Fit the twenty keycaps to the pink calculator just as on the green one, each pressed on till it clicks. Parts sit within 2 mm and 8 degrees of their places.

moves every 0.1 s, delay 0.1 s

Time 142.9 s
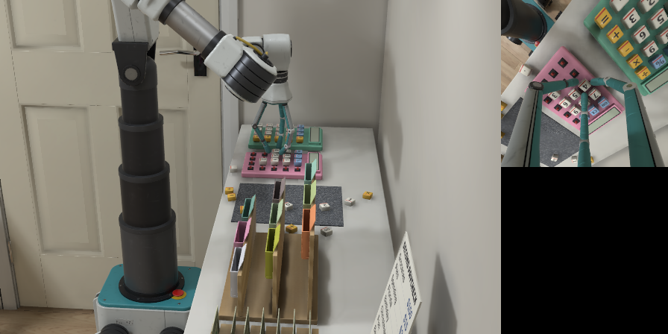C524 R518703730500600501598500518028t500480700i517511700m481511700e499621640

R489494513499500500500
R489499513
R491503511
R495509507
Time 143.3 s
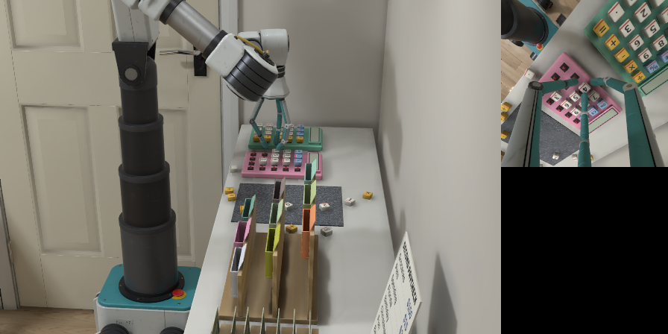C524 R516700733500600500598500518029t500479700i517511700m482511700e500621643

R497515503
R498518502
R497521501
R496520502
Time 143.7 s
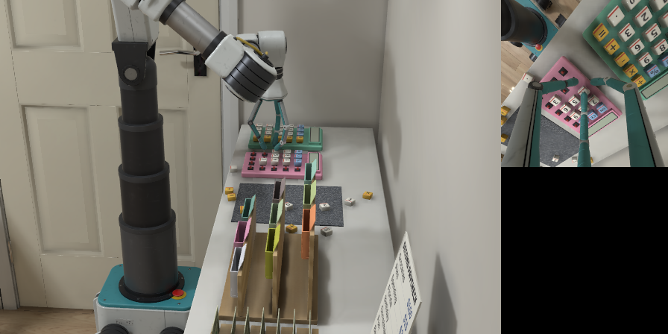C524 R516702734501600500598499517028t500479700i517511700m482509697e499622645

Rm499503505
Rm498505508
R494516502
Rm497507510
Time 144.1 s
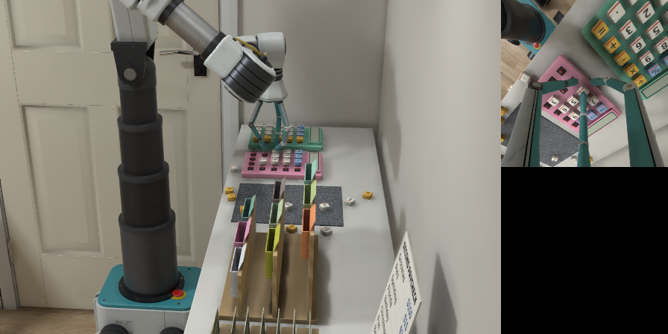C524 R516703734503600499598498518027t500479700i517511700m483507693e499623645

Rm497508510
R494515502t500497500i503501500m494510511
R494508502m493511511e498500494
R493499501t500498500m494512510e500497492
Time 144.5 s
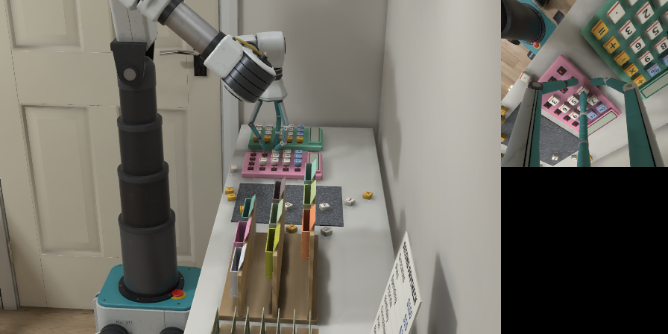C524 R516703734503600499598497518028t500478700i518511700m483507696e499623646

R489490496502503502500
R483484490502506501500m495510505
R472483479503512500500
R459485470503517498500m498500498
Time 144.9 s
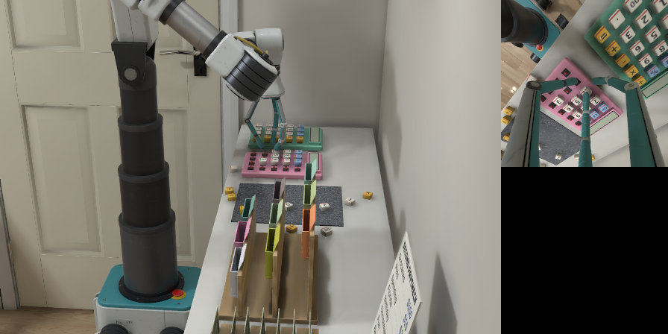C524 R513700733501600499599499514037t500476700i520512700m478518705e498622642

R448494462504522497500m502494496
R444503459503523497500m502493495e457517451
R449511462503522497500m502496497e456516455
R457515469502518498500
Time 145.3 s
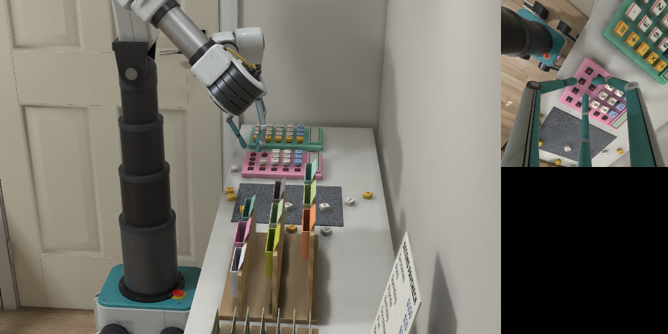C524 R500698723504600503600496495035t500476700i520512700m479513701e489626630

R470517479502513499500
R481517488501508499500
R491514495
R496510499
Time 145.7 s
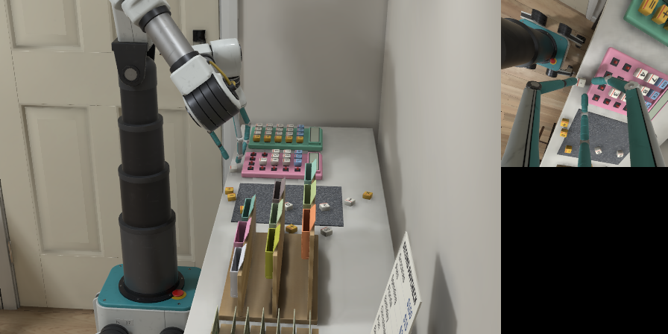C524 R489703714507600504597494478034t500476700i520512700m480512700e479630621

hold
hold
hold
hold
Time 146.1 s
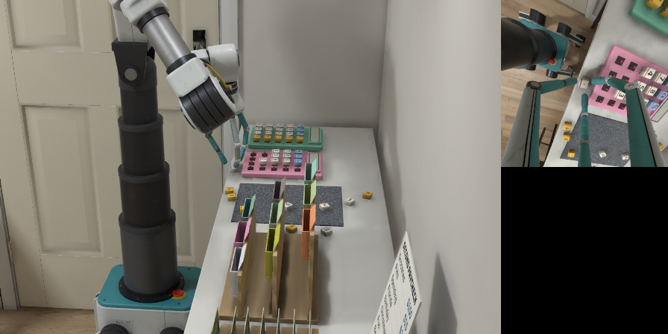C524 R488705714507600504597494477034t500476700i520512700m480512700e477631621

R499502502
R499504502
R499507502
R500509501
R500510501
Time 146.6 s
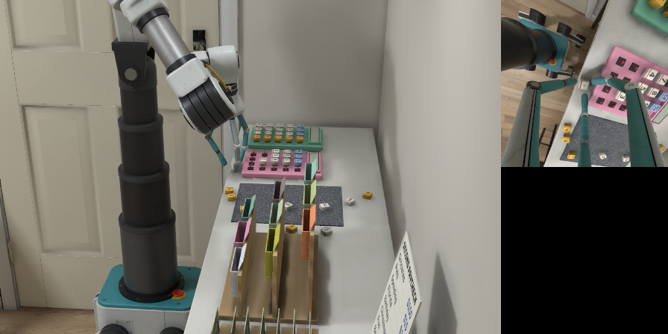C524 R488707714507600504597494477034t500476700i520512700m480512700e477631621

R499509501
R499506501
hold
hold
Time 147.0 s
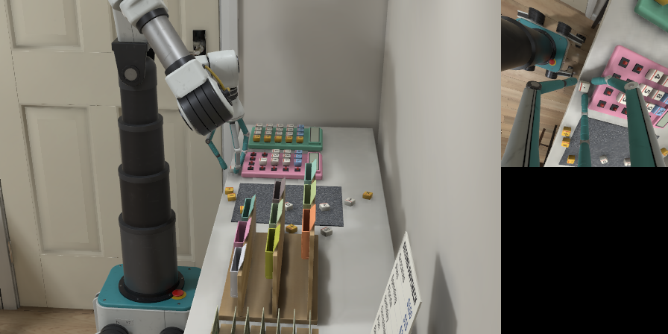C524 R488710714507600504597494477034t500476700i520512700m480512700e476632621

hold
R499500501
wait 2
Rt500506500i496497500m505497500
hold
Rt500506500i495498500m505497500
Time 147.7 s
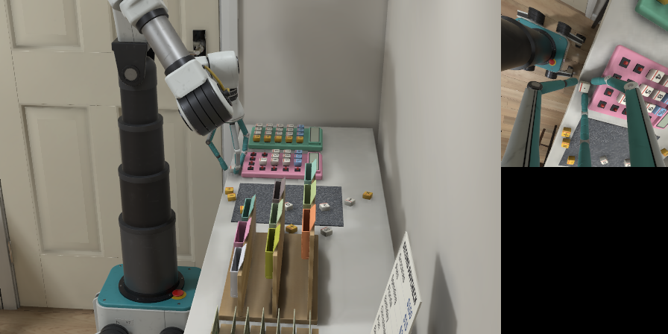C524 R488710714507600504597494477026t500481700i517509700m484510700e476632621

Rt500506500i495498500m505497500
Rt500506500i499500500m501499500
Rt500503498i496498498m504497498
R500498501t500502499i495497498m505497498
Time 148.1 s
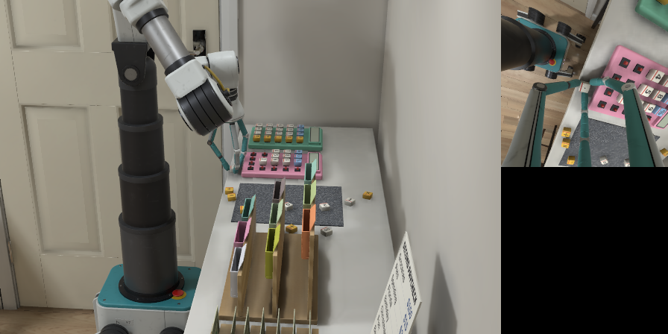C524 R488710714507600504597494477022t500485700i516510700m484510700e476632621

R500496501t500501499
R500491501i497498499
R501485501m504498499e506494497
R507479502500502500500e510491498
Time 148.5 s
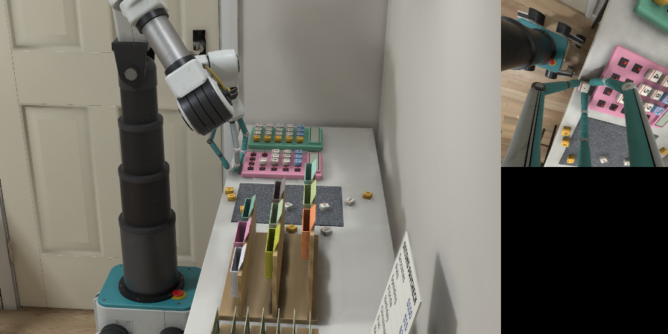C524 R488708714507600504597494477022t500484700i516509699m485509700e476632621

R516473503500504500500
R525473505500506500500
R531476506500507500500
R529484506500507500500
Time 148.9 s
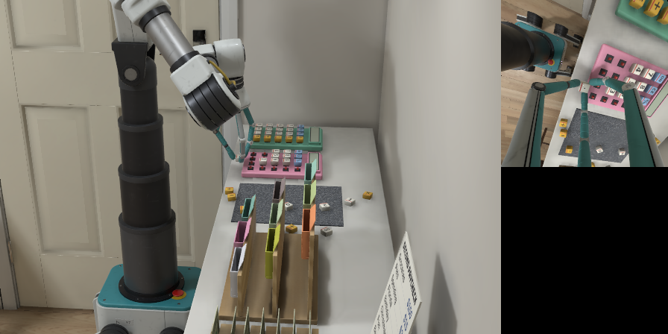C524 R494701715507600504596494473022t500484700i516509699m485509700e479630621

R522495504
R513503503499504500500i496499499m505499498
R506507502
R502506502
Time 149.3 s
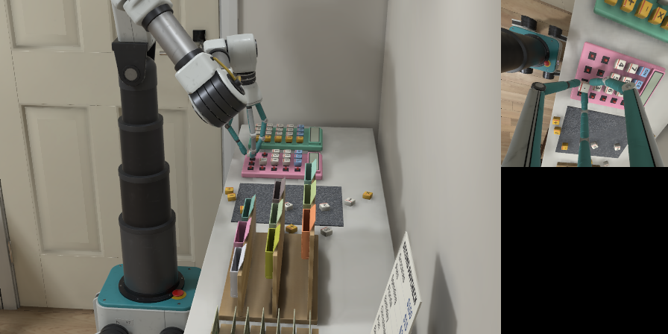C524 R501699716507600503594494468022t500484700i516509699m485509700e482628623

R500505501
hold
hold
hold
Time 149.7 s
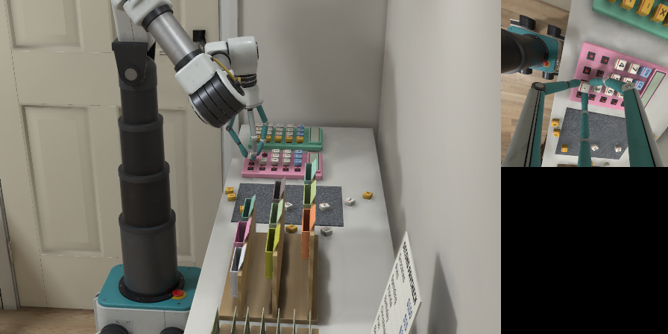C524 R501701716507600503594494467022t500484700i516509699m485509699e482629624

hold
R499501501500499500500
R498502500
R498504500
R499505501
R499505501
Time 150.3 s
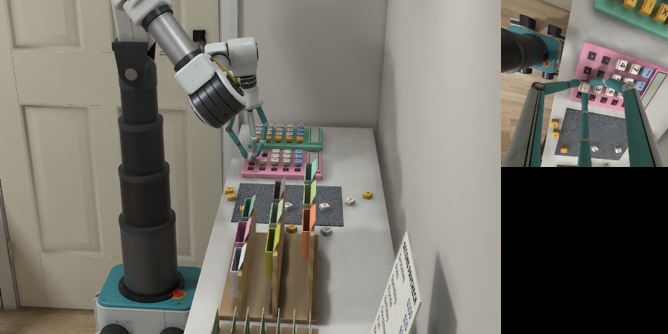C524 R501702716507600503594494468022t500484700i516509699m485509699e482629624

R499504501
R499504501
R499504501
hold
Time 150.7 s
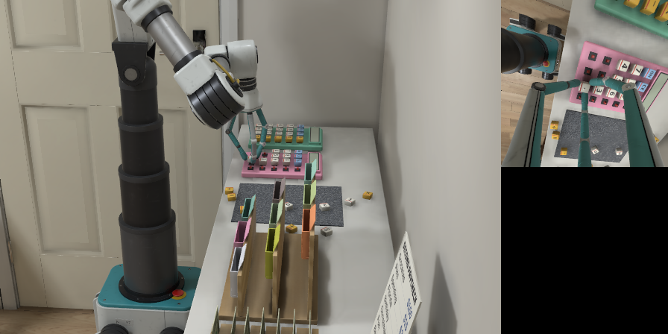C524 R501704716507600503594494468022t500484700i516509699m485509699e481630624

R499502501
hold
hold
hold
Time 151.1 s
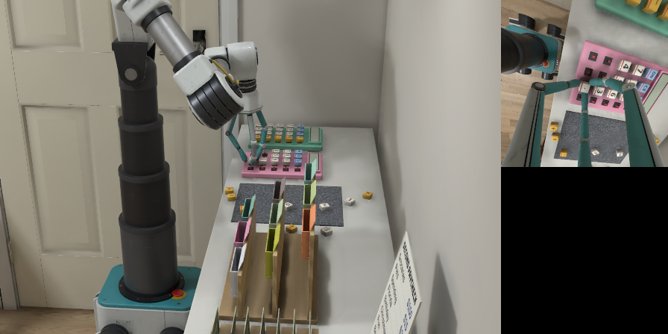C524 R501704716507600503594494468022t500484700i516509700m485510700e481630624

Rt500501500i498499500m502499500
Rt500499500i499500500m499500500
Ri501500500
Rt500498500i501501500m499501500
Rt500498500i502501500m498501500
Rt500498500
Rt500498500m499500500
Rt500498500i499500500
R500497501
R500493501
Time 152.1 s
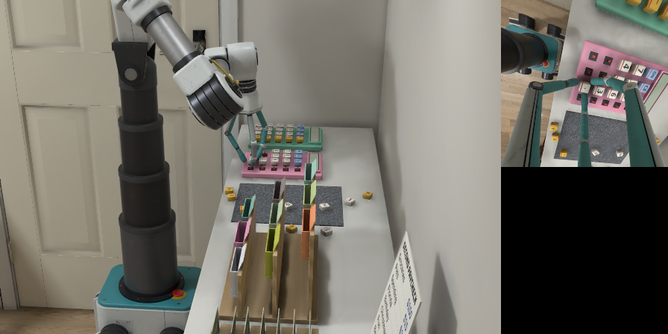C524 R501705716507600503594494468028t500480700i518510700m482511700e481630624

R499489501
R498487499e505493495
R495488497499500502500e505492495
R492491493498500505500e504492494
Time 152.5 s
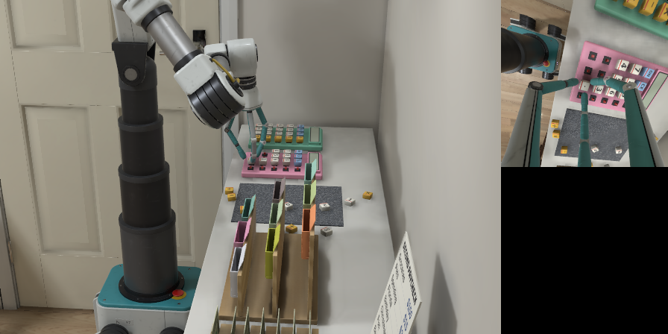C524 R500701715507600503594494468028t500479700i518510700m482511700e482629623

R490496492497500506500
R492500492497500506500
R494506495
R497513497
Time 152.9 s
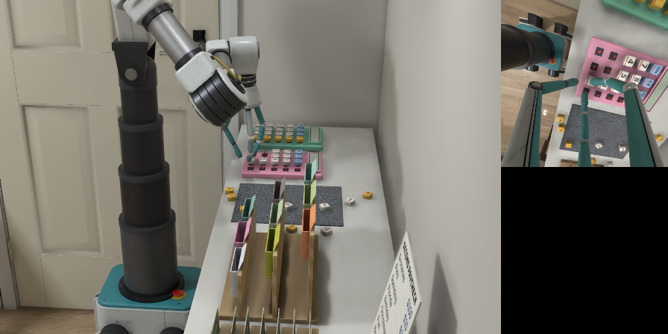C524 R498701713502600501595499468028t500479700i517510700m482511700e483628623

R498518500
R498520500
R496521499i503501502
R496519497i504502504
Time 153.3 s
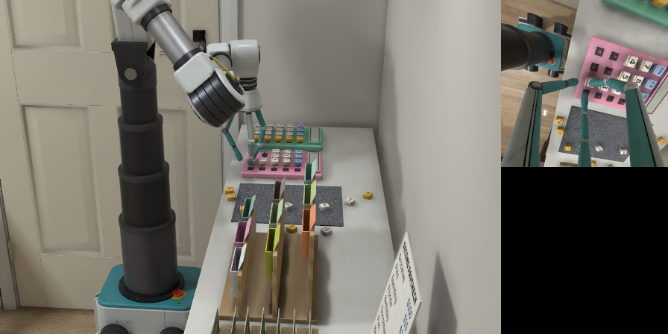C524 R498703713502600502595498468025t500479700i513509694m482511700e482628623

Ri506502507
R494516496i508503509
Ri509504510
Ri511505511
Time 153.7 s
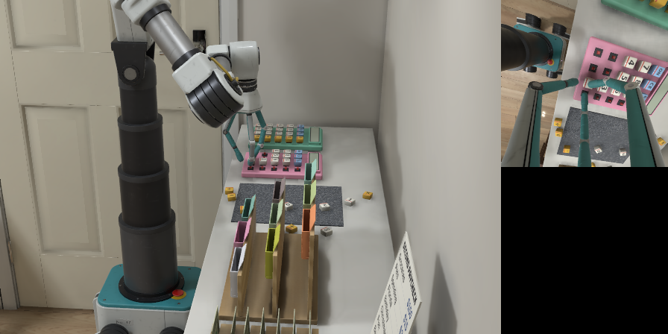C524 R499703714503600502595498468024t500479700i512508693m482511700e481628622

Ri512506511
R494512495t500497500i517508511m498501500
R494503495i518508511
R494494490498499504500i518508510m498501500
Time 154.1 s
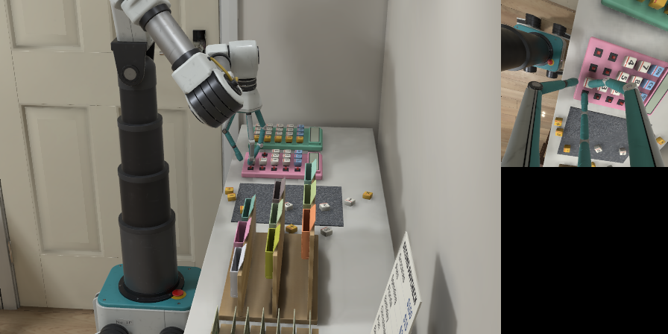C524 R498703713503600502595498468027t500478700i513508696m481511700e481628622

R494485482498498504500i517508509
R495483466499496504500i515507506e494479468
R495486448499494505500i509506502e485470451
R491493431500493504500i494498496e471463437
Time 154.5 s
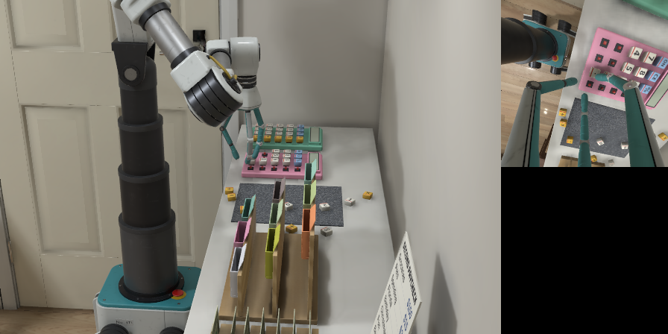C524 R497699706499600501596501470041t500476700i531516706m480512700e480626618

R487501422501492503500i490496495e457460431
R482507422501494501500i491496495e447461434
R480509429501495498500e444463442
R480512444501497497500i498499499
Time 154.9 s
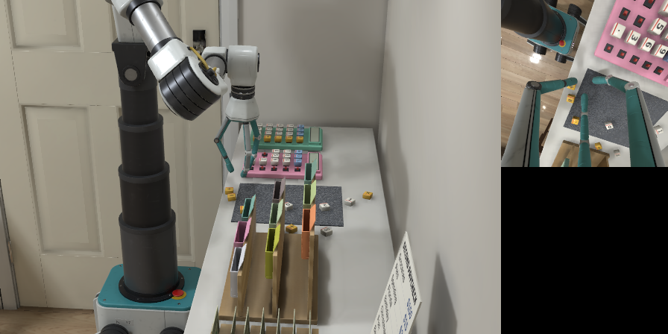C524 R492700680497600502598504478034t500476700i521512700m480512700e465612594

R485514462
R491514479500499498500
R495511491
R498507497
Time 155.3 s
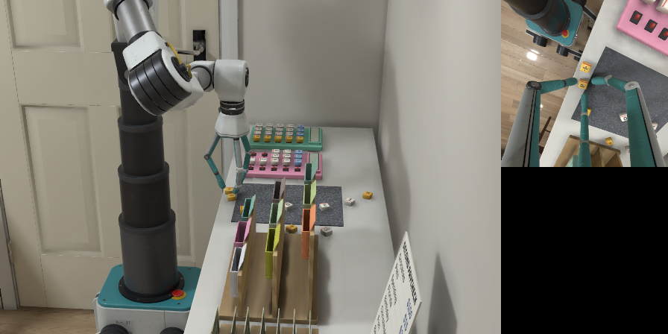C524 R488704670499600503598502480034t500476700i520511700m480512700e457608587

R499503500
hold
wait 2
R499501501500501500500
R499503502500501501500
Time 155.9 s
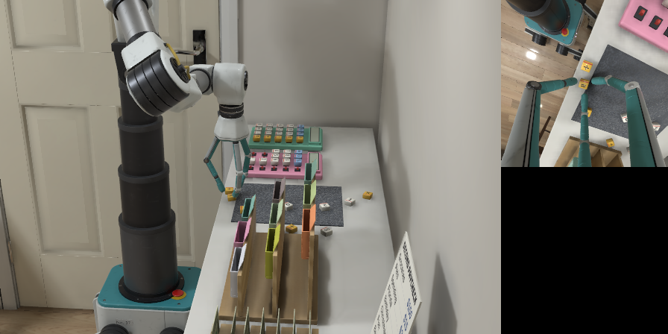C524 R488705670499600503598501480034t500476700i520511700m480512700e456608587

R499506502
R499509502
R499509501
R499509501
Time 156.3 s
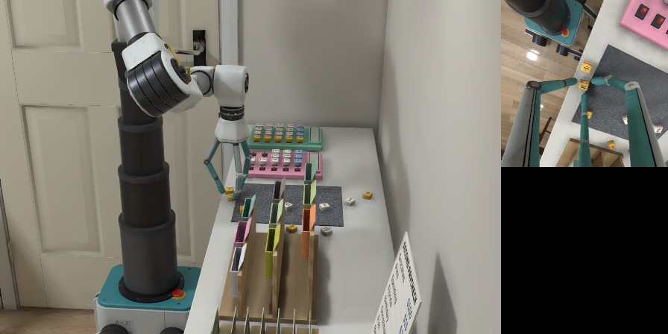C524 R488707670499600503598502479034t500476700i520511700m480512700e456609588

hold
R500503501
R500501501
hold
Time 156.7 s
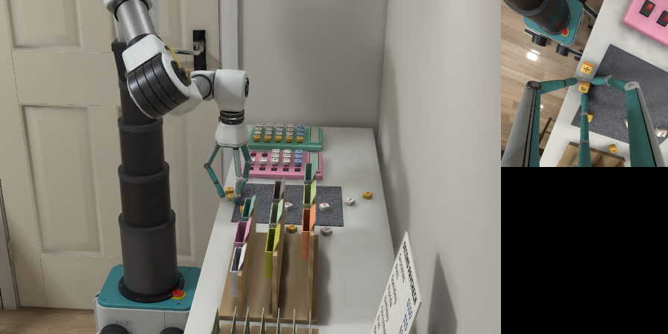C524 R488709670498600503598502479034t500476700i520511700m480511699e456610588

hold
Rt500506500i495498500m504498500
hold
Rt500506500i495497500
Rt500506500i496497500m504498500
Rt500501500i500499500
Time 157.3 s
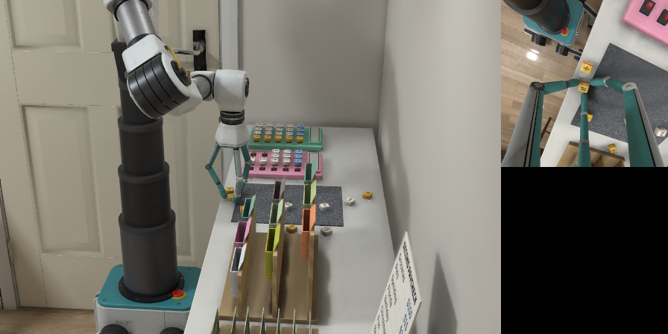C524 R488709670499600503598502479026t500482700i516510700m481510699e456610588

Rm505498500
Rm504498500
hold
Rm505498500
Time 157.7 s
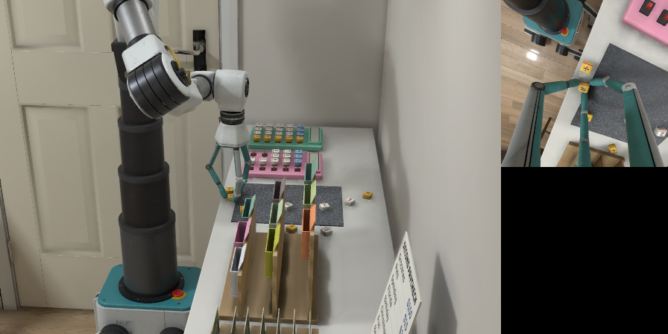C524 R488709670499600503598502479024t500482700i516510700m484509700e456610588

hold
Rm505498500
Rm506497500
hold
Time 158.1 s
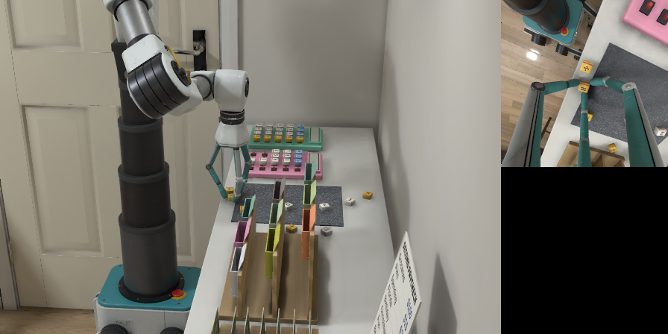C524 R488709670499600502598502479024t500482700i517510700m484509700e456610588

Rm506497499
Rt500504499i496498499m506497498
hold
R498499502m504498499
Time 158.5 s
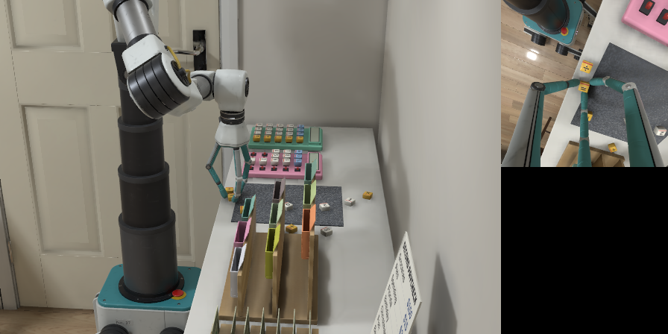C524 R489709670499600502598502479023t500483700i517509700m485508700e456610588

R498497502m504498499
R500491503500499500500i496497499
R502484506499495500500
R507479513499487500500
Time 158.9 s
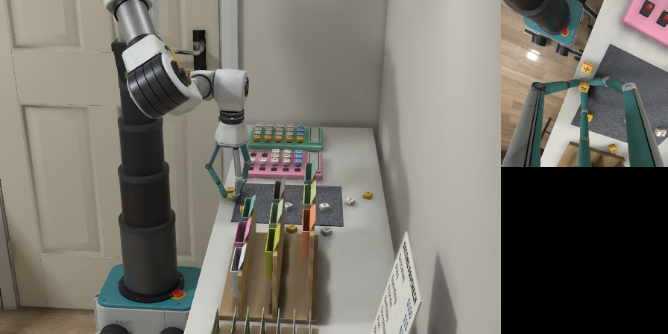C524 R488709670498600503598502479022t500483700i516510700m485508700e456610588

R512477523498477501500
R517478534497465501500e544502523
R521480543496456502500e557503534
R521483549495449503500e564502543
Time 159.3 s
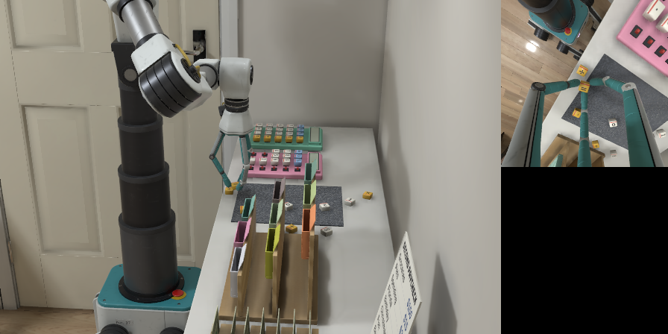C524 R492702677498600500600502505022t500483700i516509700m485508700e468610594

R519485552495446504500e564500549
R515489553495445504500e561498553
R511492553496445505500
R507496550497448505500
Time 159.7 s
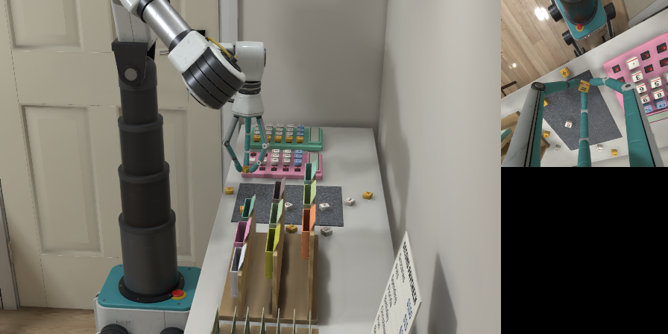C524 R498698692496600493581507559022t500483700i516509700m485508700e488611611

R504499545497453505500
R501503536498463505500
R500507527498473504500
R499510516499484503500
